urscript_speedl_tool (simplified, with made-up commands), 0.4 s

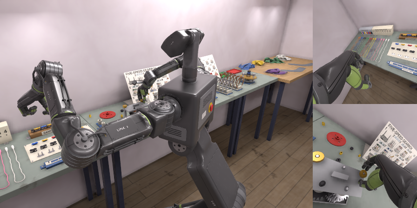R -101 615 1399, 0 100 0, -47 0 89, 38, tips 15 20 124, 23 73 125, 6 73 125, -10 41 66, -21 39 59. L -456 393 752, 0 98 18, 100 0 0, 23, tips 17 -20 107, 16 -73 108, 6 -44 74, -10 -40 66, -22 -39 60. Base. Camera 769, 0 42 91, 100 1 0

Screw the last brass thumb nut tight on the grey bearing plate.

right: speedl(in_tool([-0.002, -0.001, 0.000, 0.01, -0.01, -1.64]), a=5)
right: rq_move(156)
right: set_thumb([0.000, 0.000, 0.000])
right: set_index([0.000, 0.000, 0.000])
right: set_middle([0.000, 0.000, 0.000])
right: set_ring([0.000, 0.000, 0.000])
right: set_little([0.000, 0.000, 0.000])
left: speedl(in_tool([0.000, 0.001, -0.001, 0.00, 0.00, 0.00]), a=5)
left: rq_move(193)
left: set_thumb([0.000, 0.000, 0.000])
left: set_index([0.000, 0.000, 0.000])
left: set_middle([0.000, 0.000, 0.000])
left: set_ring([0.000, 0.000, 0.000])
left: set_little([0.000, 0.000, 0.000])
set_base([0.000, 0.000, 0.000])
